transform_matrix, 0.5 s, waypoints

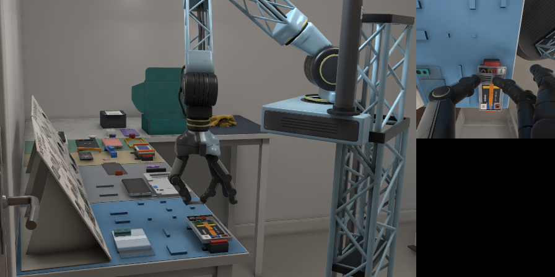R 222 502 895, 1 1 -100, -69 -72 -2, 22, tips 0 -22 176, 30 95 176, 0 24 178, -30 95 176. Base. Camera -505 1652 1336, 51 -84 -21, -85 -52 3
matrix: 0.719 -0.695 0.012 0.222 -0.695 -0.719 0.010 0.502 0.002 -0.015 -1.000 0.895; gripper: 0.022; thumb: 0.000 -0.022 0.176; index: 0.030 0.095 0.176; middle: 0.000 0.024 0.178; ring: -0.030 0.095 0.176
base: 0.000 0.000 0.000

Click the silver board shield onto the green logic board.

matrix: 0.751 -0.661 0.001 0.188 -0.661 -0.750 0.012 0.507 -0.007 -0.010 -1.000 0.864; gripper: 0.007; thumb: 0.000 -0.013 0.173; middle: 0.000 0.010 0.173
